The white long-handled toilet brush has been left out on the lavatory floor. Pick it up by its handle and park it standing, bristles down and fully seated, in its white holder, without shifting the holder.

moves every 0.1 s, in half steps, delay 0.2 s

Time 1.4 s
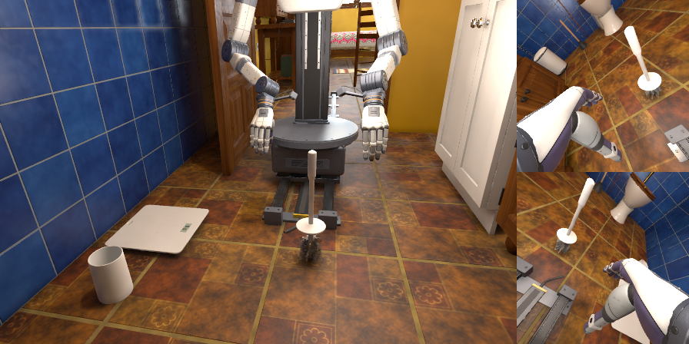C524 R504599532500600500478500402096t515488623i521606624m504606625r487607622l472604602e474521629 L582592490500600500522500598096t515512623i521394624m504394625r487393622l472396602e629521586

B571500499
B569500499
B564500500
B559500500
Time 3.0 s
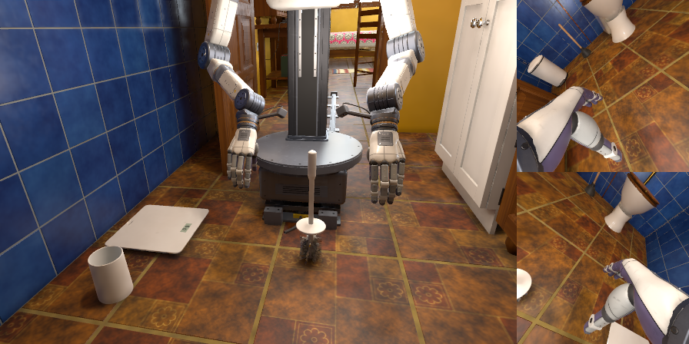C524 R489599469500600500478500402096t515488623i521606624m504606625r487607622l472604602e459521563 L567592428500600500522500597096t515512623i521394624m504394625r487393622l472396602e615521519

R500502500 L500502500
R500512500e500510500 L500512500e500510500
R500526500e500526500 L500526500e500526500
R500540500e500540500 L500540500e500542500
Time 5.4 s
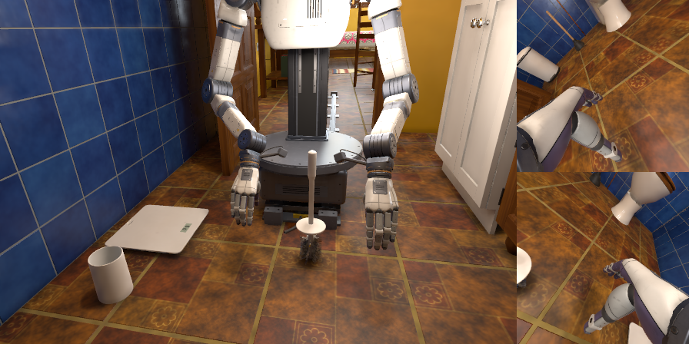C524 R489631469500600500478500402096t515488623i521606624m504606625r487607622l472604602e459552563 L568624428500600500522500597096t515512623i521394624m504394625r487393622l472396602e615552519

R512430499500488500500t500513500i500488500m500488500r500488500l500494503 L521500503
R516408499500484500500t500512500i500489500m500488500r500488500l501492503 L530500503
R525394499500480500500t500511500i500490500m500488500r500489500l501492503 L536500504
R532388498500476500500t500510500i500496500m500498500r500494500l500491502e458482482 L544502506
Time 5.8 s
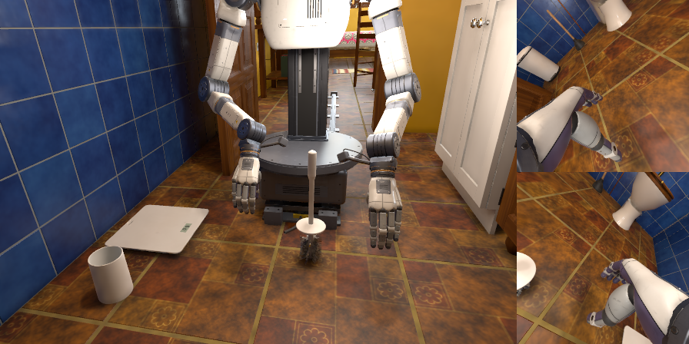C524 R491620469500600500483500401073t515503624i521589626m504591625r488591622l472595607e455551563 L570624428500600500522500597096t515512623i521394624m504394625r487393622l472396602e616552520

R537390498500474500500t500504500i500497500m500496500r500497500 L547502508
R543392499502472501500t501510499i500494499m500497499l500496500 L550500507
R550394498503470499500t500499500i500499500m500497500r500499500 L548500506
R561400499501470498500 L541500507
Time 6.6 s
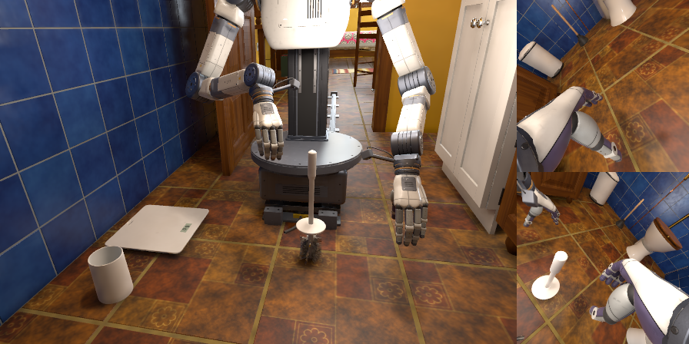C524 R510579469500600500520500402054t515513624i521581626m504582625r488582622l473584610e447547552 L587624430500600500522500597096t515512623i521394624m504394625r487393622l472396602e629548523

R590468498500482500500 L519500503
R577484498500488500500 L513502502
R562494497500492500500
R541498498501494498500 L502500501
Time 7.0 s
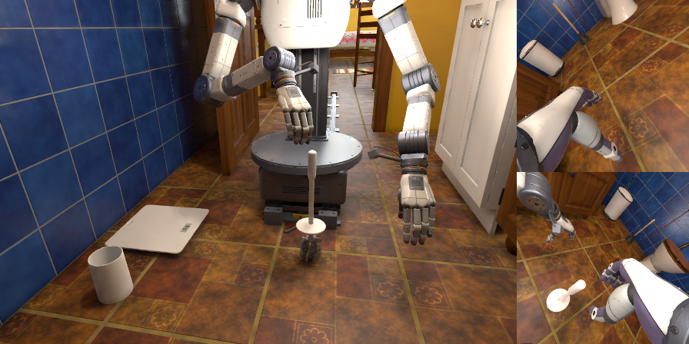C524 R528570468500600500534500406054t515512624i521581626m504582625r488582622l473584610e456548540 L592624431500600500522500597096t515512623i521394624m504394625r487393622l472396602e632547523

R525500499
R512500499
R504502500500500500500
hold
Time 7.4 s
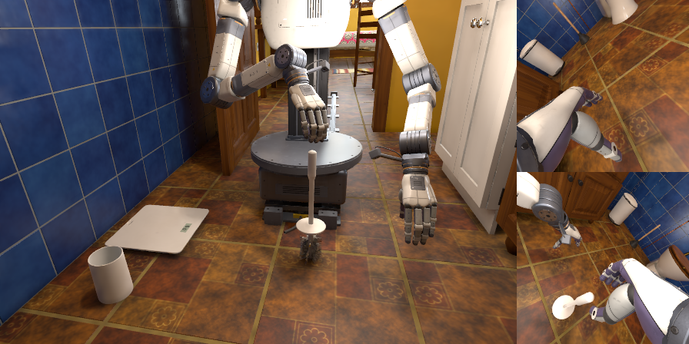C524 R536569468500600500537500407054t515512624i521581626m504582625r488582622l473584610e463549536 L592624431500600500522500597096t515512623i521394624m504394625r487393622l472396602e633546524

hold
hold
R498512499t500505500i500495500m500495500r500495500l500497500
R496526500
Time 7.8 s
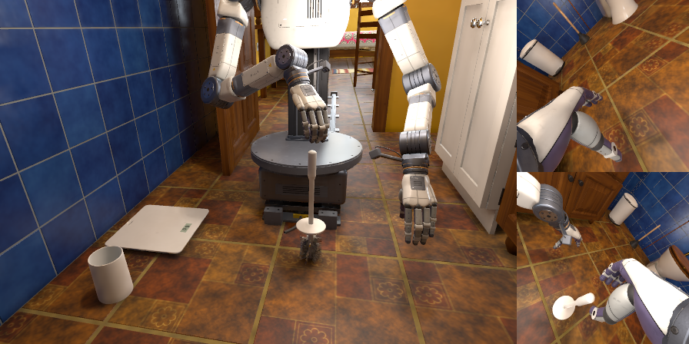C524 R536569468500600500537500407054t515512624i521581626m504582625r488582622l473584610e463549536 L592624431500600500522500597096t515512623i521394624m504394625r487393622l472396602e633546524

R496550500i500495500m500495500r500495500l500497500
R498566499t500504500i500494500m500495500r500495500l500497500
R500574500t500504500i500494500m500495500r500495500
R500568500i500494500m500495500r500495500l500497500
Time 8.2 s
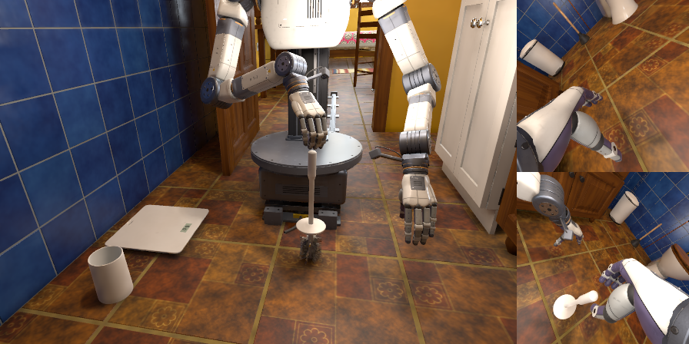C524 R536576468500600500537500407045t515517624i521576626m504576625r488577622l473580610e463550538 L592624431500600500522500597096t515512623i521394624m504394625r487393622l472396602e633546524

R500550500t500504500i500494500m500495500r500495500l500497500
R500532500t500504500i500494500m500495500r500495500
R500516500t500504500i500494500m500495500r500495500l500497500
Rt500504500i500494500m500495500r500495500l500497500
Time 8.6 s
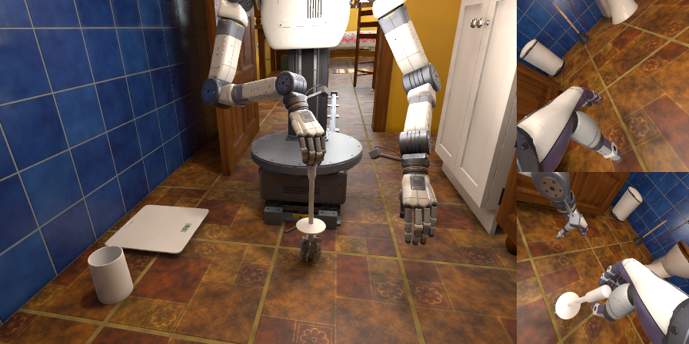C524 R536588468500600500537500407033t515521624i521568626m504570625r488571622l473577610e463551542 L592624431500600500522500597096t515512623i521394624m504394625r487393622l472396602e633546524

R500500500t500504500i500494500m500495500r500495500l500497500
Rt500504500i500494500m500495500r500495500l500496500
Rt500505500i500494500m500495500r500495500l500496500
Rt499500500i500499499m500495500r500495500l500496500
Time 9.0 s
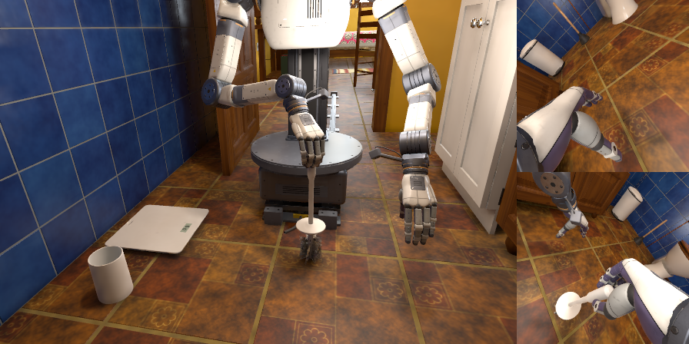C524 R535589468500600500537500407022t515526624i521561626m504564625r488564622l473573610e463551543 L592624431500600500522500597096t515512623i521394624m504394625r487393622l472396602e633546524

Rm500495500r500495500l500495500
Rm500497500r500494500l500495500
Rt501511498i500493499m500499499r500494500l500486500
Rt502518496i499490498m500498498
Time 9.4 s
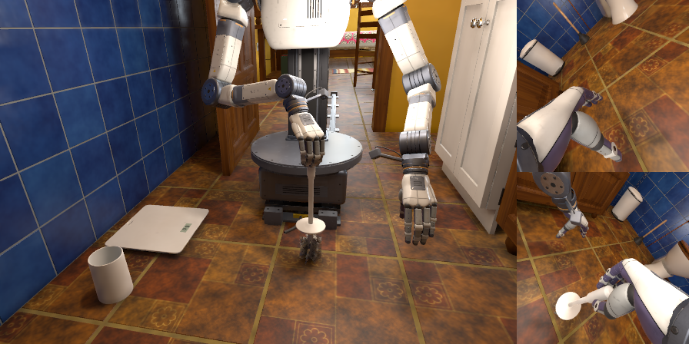C524 R535589468500600500537500407020t515525625i521560625m504559626r488558622l472568610e463551543 L592624431500600500522500597096t515512623i521394624m504394625r487393622l472396602e633546524

Rt501516496
Rt501516496i499490497m500496498
Ri500489496
R500496500
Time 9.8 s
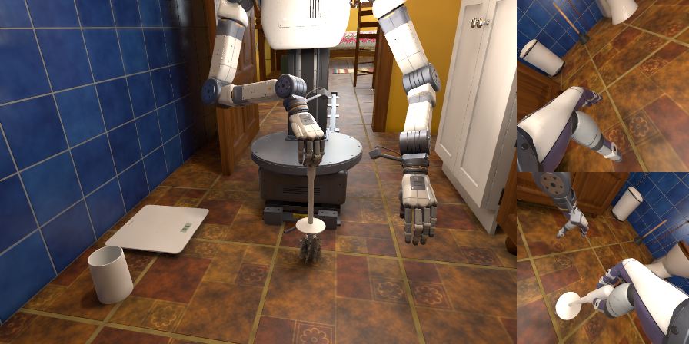C524 R535589468500600500537500407017t515528624i521560626m504560625r488553622l472555610e463551543 L592624431500600500522500597096t515512623i521394624m504394625r487393622l472396602e633546524

R500488500t502516495
R500470500t502517495i499489496m501495498e495494487
R501448498
R498424499t502518495i498488496
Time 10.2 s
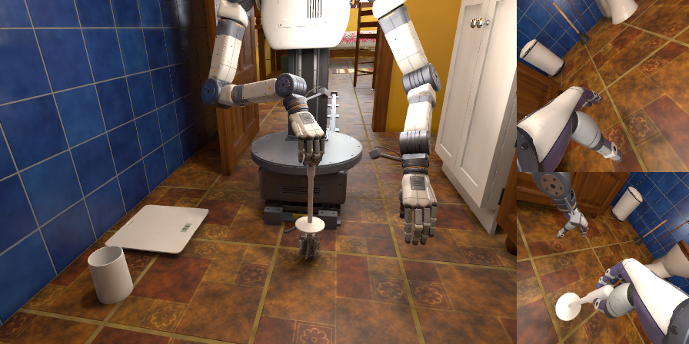C524 R535588468500600500537500407017t515528624i522559626m504560625r488553622l472555610e463551543 L592624431500600500522500597096t515512623i521394624m504394625r487393622l472396602e633546524

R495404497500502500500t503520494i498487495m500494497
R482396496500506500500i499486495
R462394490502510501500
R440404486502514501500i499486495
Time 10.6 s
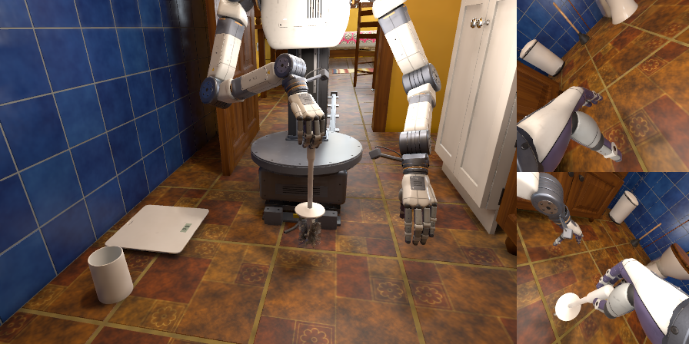C524 R535572467500600500536500407017t515528624i521559626m504560625r488553622l472555610e462550539 L592624431500600500522500597096t515512623i521394624m504394625r487393622l472396602e633546524

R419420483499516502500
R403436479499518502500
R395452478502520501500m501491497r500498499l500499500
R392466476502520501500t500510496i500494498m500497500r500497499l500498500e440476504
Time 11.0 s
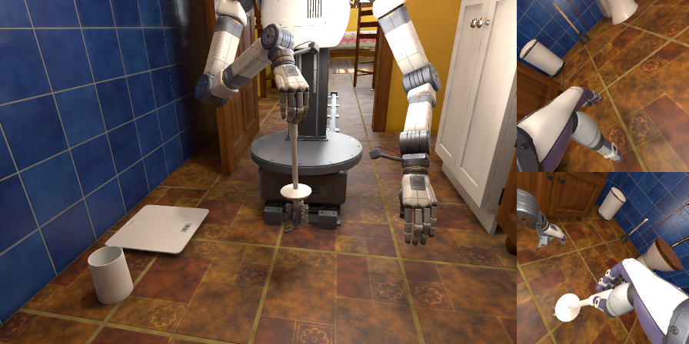C524 R522554465500600499527499404000t517539622i520550623m504557624r488553622l472555610e459547533 L592624431500600500522500597096t515512623i521394624m504394625r487393622l472396602e633546524

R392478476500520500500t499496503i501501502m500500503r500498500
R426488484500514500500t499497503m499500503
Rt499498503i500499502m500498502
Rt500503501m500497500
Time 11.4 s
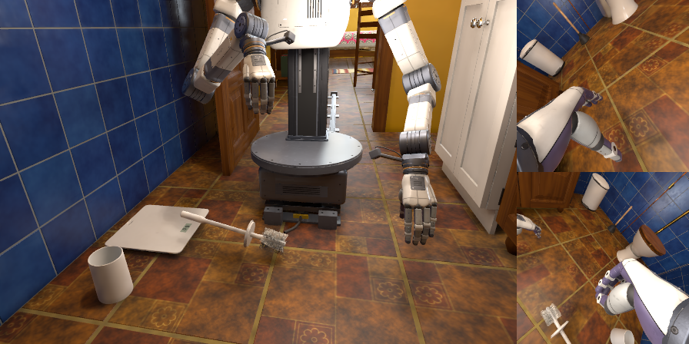C524 R501548460500600500514500401000t515539623i521551625m504553625r488551621l472553610e448542534 L592624431500600500522500597096t515512623i521394624m504394625r487393622l472396602e633546524

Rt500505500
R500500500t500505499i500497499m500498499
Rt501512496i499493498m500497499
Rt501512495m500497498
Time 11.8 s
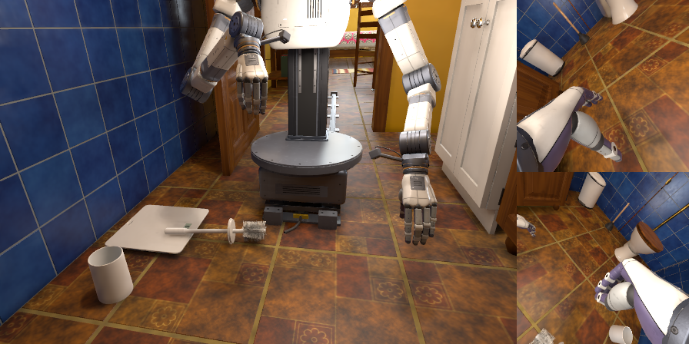C524 R499548460500600500512500401000t515540625i521552626m504551625r488551622l472553610e446542535 L592624431500600500522500597096t515512623i521394624m504394625r487393622l472396602e633546524

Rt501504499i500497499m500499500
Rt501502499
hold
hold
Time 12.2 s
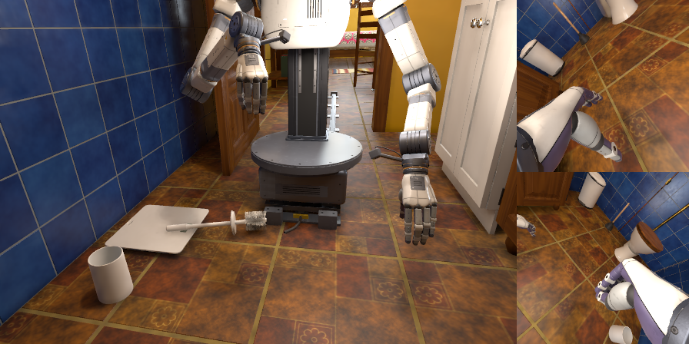C524 R499548460500600500512500401000t515542624i521551626m504550625r488551622l472553610e446541535 L592624431500600500522500597096t515512623i521394624m504394625r487393622l472396602e633546524

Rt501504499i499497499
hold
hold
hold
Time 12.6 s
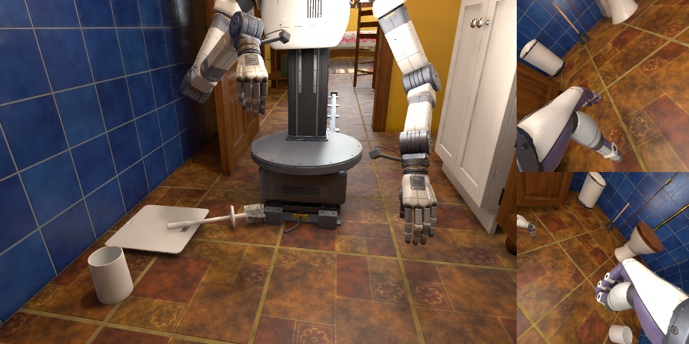C524 R499548460500600500512500401000t515541624i521551626m504550625r488551622l472553610e446541535 L592624431500600500522500597096t515512623i521394624m504394625r487393622l472396602e633546524

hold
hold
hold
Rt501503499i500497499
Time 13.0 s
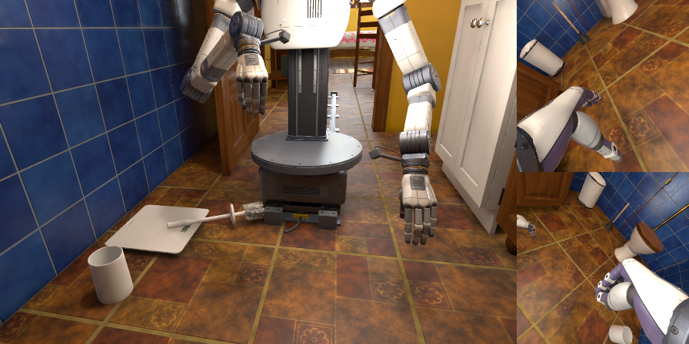C524 R499548460500600500512500401000t515541624i521551626m504550625r488551622l472553610e446541535 L592624431500600500522500597096t515512623i521394624m504394625r487393622l472396602e633546524

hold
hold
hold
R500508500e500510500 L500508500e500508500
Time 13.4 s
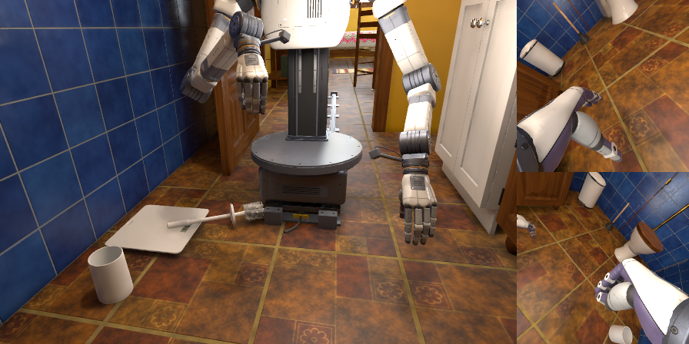C524 R499548460500600500512500401000t515541624i521551626m504550625r488551622l472553610e446541535 L592624431500600500522500597096t515512623i521394624m504394625r487393622l472396602e633546524

R500524500e500526500 L500524500e500524500
R500542500e499540502 L500542500e498540499
R500552500e498546504 L500552500e498546499
R500550500e498546504 L500550500e498546499
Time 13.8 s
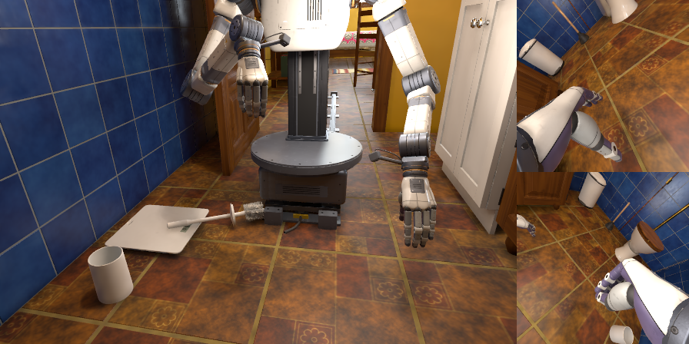C524 R499551460500600500512500401000t515541624i521551626m504550625r488551622l472553610e446543535 L592627431500600500522500598096t515512623i521394624m504394625r487393622l472396602e633548524

R500540500e501544498 L500540500e502544501
R500522500e500530496 L500522500e504530502
hold
hold
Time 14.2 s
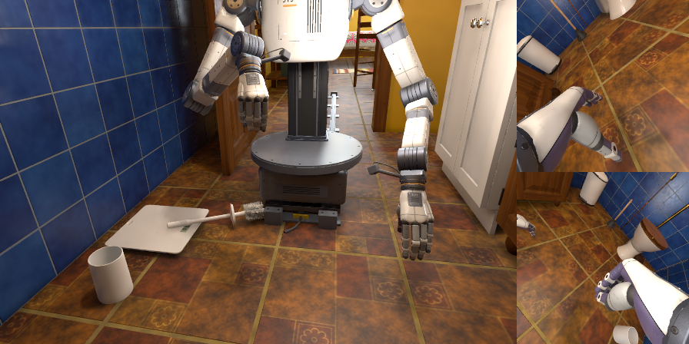C524 R499560460500600500512500401000t515541624i521551626m504550625r488551622l472553610e446552536 L592636431500600500522500597096t515512623i521394624m504394625r487393622l472396602e632557523

Rt501504499
hold
hold
R490506506t501503499i500498499m500501500r500501500l500501500
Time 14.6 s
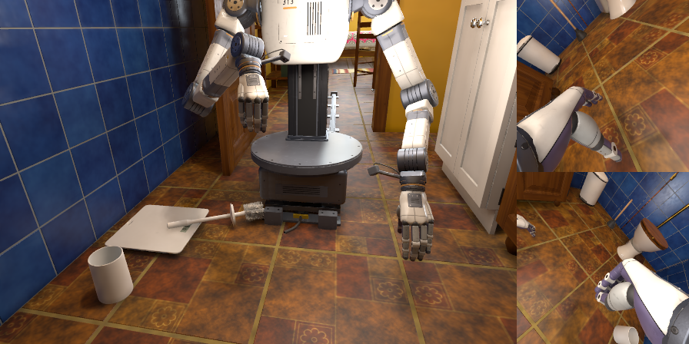C524 R499560460500600500512500401000t515541624i521551626m504550625r488551622l472553610e446554535 L592636431500600500522500598096t515512623i521394624m504394625r487393622l472396602e633559524

R480510514t500492500i500511502m500511501r499509501l498509501
R460520527t500476501i501526502m500523501r500521501l497523502
R443530539t500471501i500533500m500531500r500531500l499526501
R424540550t500475500i499521498l502523499
